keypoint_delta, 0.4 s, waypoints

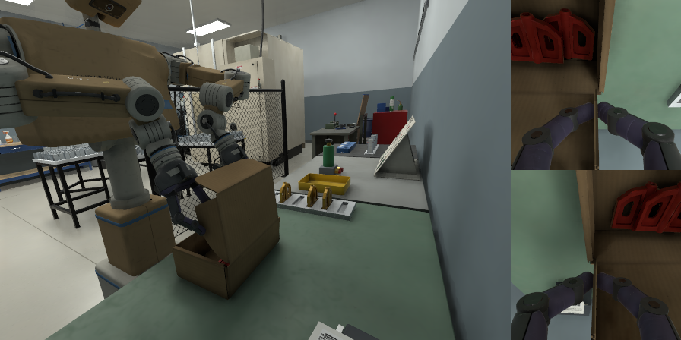R -125 229 429, 44 85 -30, 58 -1 82, 0, tips 0 -8 145, 0 6 146. L -16 229 606, 46 85 -26, 48 1 88, 0, tips 0 7 145, 0 -6 145. Base. Camera 377, -2 26 97, 100 8 0

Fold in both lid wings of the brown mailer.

R470541527537460471538459470t500512494i500484491 L464542514542461481543460480t500488494i500516492 B500500500
